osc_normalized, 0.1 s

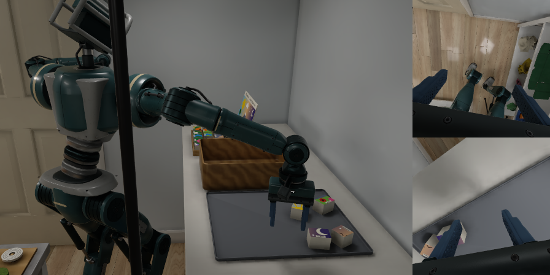R -64 -753 104, -1 -1 -100, -25 97 -1, 68. L 379 263 191, 0 0 -100, 42 -91 0, 110. Base. Camera -838 -904 630, 83 43 -35, 46 -89 1

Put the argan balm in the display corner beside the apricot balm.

[0.000, 0.000, 0.000, 0.000, 0.000, 0.000, -0.23, 0.000, 0.000, 0.000, 0.000, 0.000, 0.000, -1.00, -0.010, -0.088, 0.039]
